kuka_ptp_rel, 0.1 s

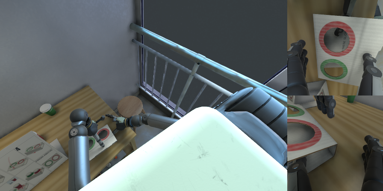R joints 5 19 -37 72 -23 5 89, 503 0 26, 52 74 -43, 85 -51 15, 126, tips 0 -76 144, 23 74 147, 0 74 147, -23 74 147. L joints 6 -6 -15 91 -7 -105 27, 453 80 95, -12 -1 -99, -99 -7 12, 126, tips 0 76 145, 23 -74 147, 0 -73 146, -23 -75 147. Torso joints 905. Base. Camera 110 -42 841, 48 -32 -82, -55 -83 0

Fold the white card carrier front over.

R: GRIP(117.1)
L: PTP_REL {A1 0.13, A2 -0.37, A3 0.56, A4 -1.84, A5 0.05, A6 0.04, A7 -0.48}
